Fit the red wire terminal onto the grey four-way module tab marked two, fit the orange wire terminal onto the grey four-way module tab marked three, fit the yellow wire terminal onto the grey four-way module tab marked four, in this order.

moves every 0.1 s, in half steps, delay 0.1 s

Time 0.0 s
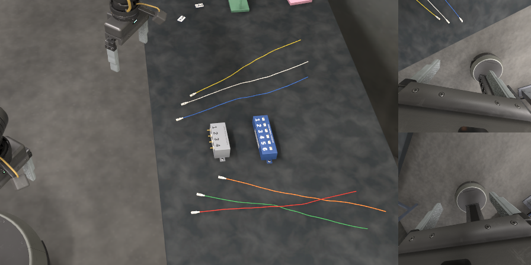C550 R412748411500600500449500414110e361642388 L462752519500600500449500414110e426660565

hold
R500506500 L500506500
R500518500e500518500 L500518500e500518500
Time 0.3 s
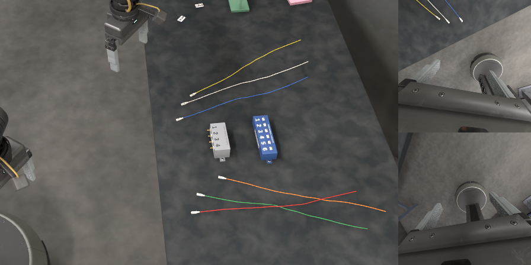C550 R412748411500600500449500414110e361642388 L462752519500600500449500414110e427660565

R500538500e500536500 L500536500e500536500
R500552500e502550499 L500552500e500550500
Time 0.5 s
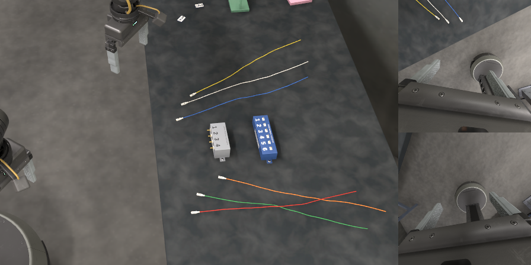C550 R411750411500600500449500414110e361643388 L462753519500600500449500414110e427661565

R500556500e504552499 L500556500e503552501
R500550500e502548499 L500552500e503550501
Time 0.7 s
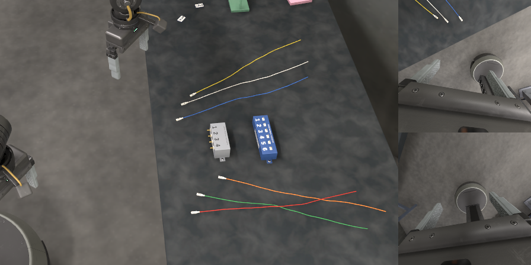C550 R412756411500600500449500414110e362648388 L463759519500600500449500414110e427666565

R499540498e497542499 L500540500e498544501
R499524498e493532500 L499524498e496532501
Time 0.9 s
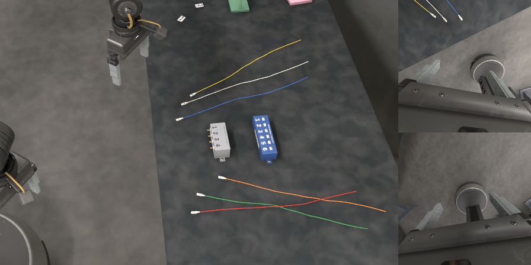C550 R412761411500600500449500414110e362653388 L463765519500600500449500414110e427671565

hold
hold
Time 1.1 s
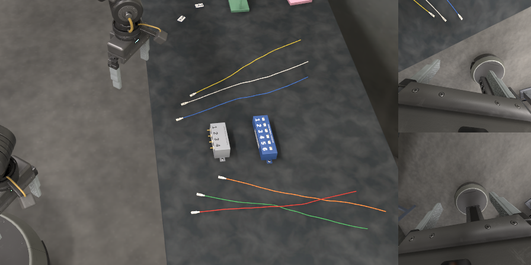C550 R412763411500600500449500414110e361656388 L463767519500600500449500414110e427675565

hold
hold
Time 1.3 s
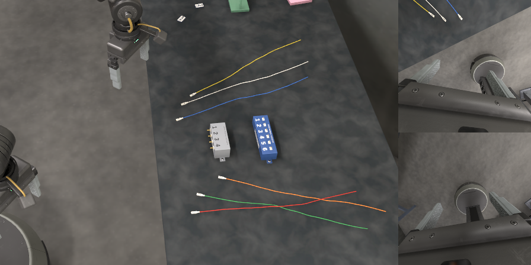C550 R411763411500600500449500414110e361656388 L462766519500600500449500414110e426675565

hold
hold
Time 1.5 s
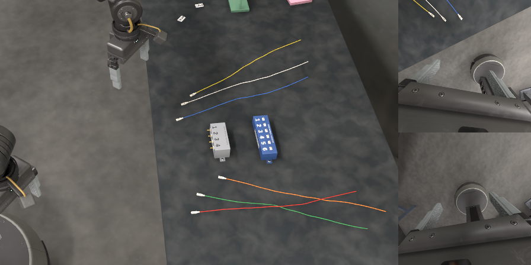C550 R412763411500600500449500414110e361656388 L463767519500600500449500414110e427675565

L499500503
L501500504498498501500
L501498509496494501500
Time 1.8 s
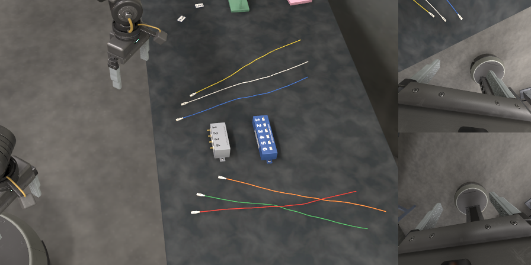C550 R412763411500600500449500414110e361656388 L463767519500600500449500414110e427675565

L502498513494492499500
L502498518493488500500e485508527
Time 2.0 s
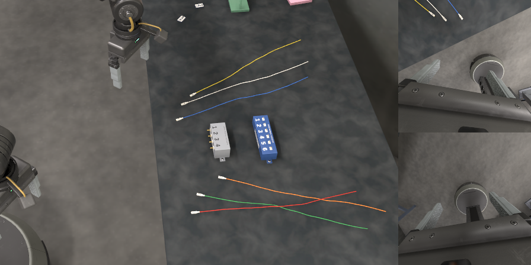C550 R411763411500600500449500414110e361656388 L463767520500600499450499413110e426676566

L503500522491486501500e480508531
L504500524487484502500e477516537
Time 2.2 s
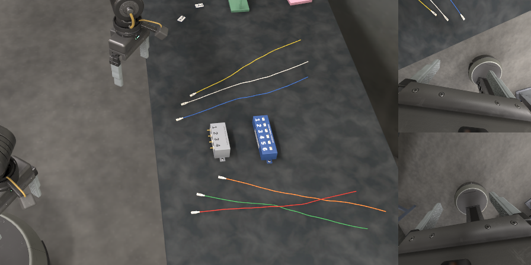C550 R412763411500600500449500414110e361656388 L463766522500600496453497412110e425677569

R500500500 L504504527484482501500e475526546
L504506527482480502500e475534548
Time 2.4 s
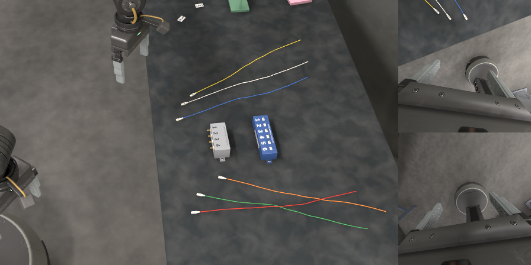C550 R411763411500600500449500414110e361657388 L463766524500600492458493410110e422678572

L504510527481480503500e476540547
L502514521479480505500e476548550
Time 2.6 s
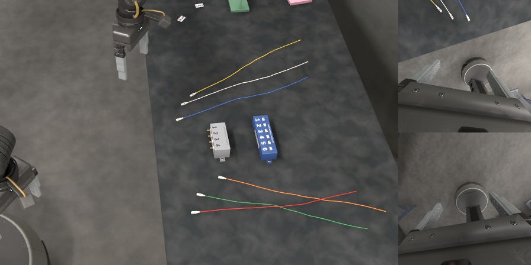C550 R412763411500600500449500414110e361656388 L464767527500599486464487408110e420681577

L501520516476478507500e474554551
L500526507471480507500e476562547
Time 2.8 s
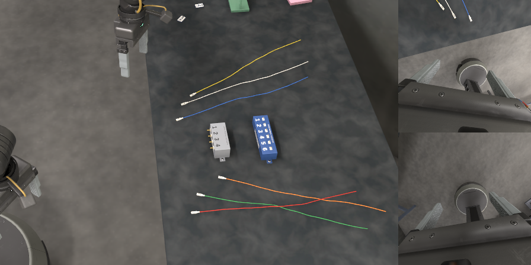C550 R412763411500600500449500414110e361657388 L464768529500598479471480407110e417686582

L500530500470480509500
L499532488468482510500
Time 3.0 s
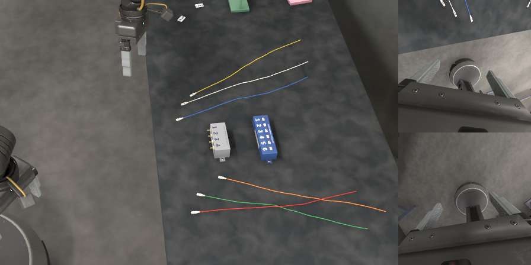C550 R411763411500600500449500414110e361657388 L464771530499595470478470407110e415692587

L500536476467484512500
L502538460466488514500e502592518
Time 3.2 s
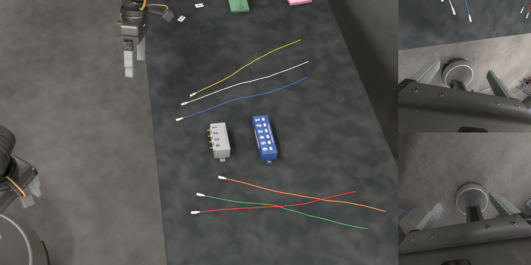C550 R412763411500600500449500414110e361657388 L464773530499593462483463409110e413700591

L504538445466492514500e510590508
L502536428466496514500e519594497
